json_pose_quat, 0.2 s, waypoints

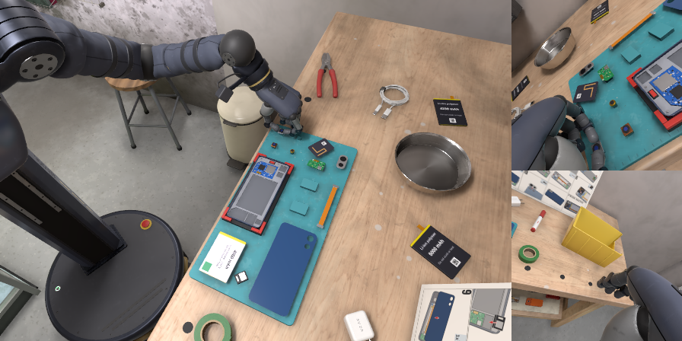R 373 13 280, 0 0 -100, 100 0 0, 96, tips 15 -12 123, 21 106 124, 4 106 125, -13 107 122, -28 104 102. L 335 576 13, 0 0 -100, -92 -40 0, 3, tips 18 -34 106, 19 -59 108, 7 -43 69, -10 -40 61, -21 -39 55. Base. Camera 700 217 616, -45 33 -83, 66 75 -6
{"right": {"position": [0.373, 0.013, 0.280], "rotation": [0.000, -0.707, -0.707, 0.000], "gripper": 0.096, "thumb": [0.015, -0.012, 0.123], "index": [0.021, 0.106, 0.124], "middle": [0.004, 0.106, 0.125], "ring": [-0.013, 0.107, 0.122], "little": [-0.028, 0.104, 0.102]}, "left": {"position": [0.335, 0.576, 0.013], "rotation": [0.002, -0.835, 0.550, -0.001], "gripper": 0.003, "thumb": [0.018, -0.034, 0.106], "index": [0.019, -0.059, 0.108], "middle": [0.007, -0.043, 0.069], "ring": [-0.010, -0.040, 0.061], "little": [-0.021, -0.039, 0.055]}, "base": [0.000, 0.000, 0.000]}

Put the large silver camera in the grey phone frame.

{"left": {"position": [0.335, 0.575, 0.015], "gripper": 0.000, "thumb": [0.018, -0.037, 0.104], "index": [0.019, -0.055, 0.106], "middle": [0.007, -0.043, 0.067], "ring": [-0.010, -0.040, 0.060], "little": [-0.021, -0.040, 0.054]}}
